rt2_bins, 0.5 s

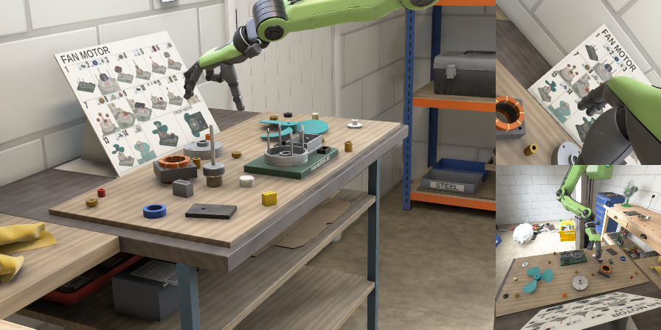R 445 -462 170, 11 -27 -96, 93 -32 20, 96, tips 15 -12 123, 23 106 124, 6 106 125, -10 40 66. Base. Camera 308 1088 491, 5 -96 -29, -100 -4 -4

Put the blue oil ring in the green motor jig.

0 177 233 140 154 143 141 0 128 128 128 128 128 128 128 128 128 128 128 128 128 128 128
